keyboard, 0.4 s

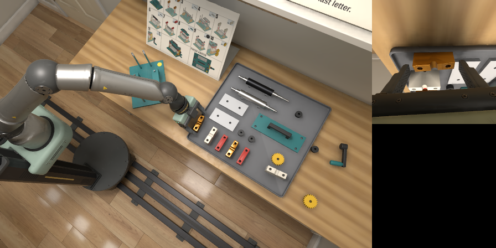R -75 913 287, 42 88 -22, 48 0 88, 88. Base. Camera 958, -13 95 29, 99 14 0

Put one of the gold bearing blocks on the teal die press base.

> f10 w1
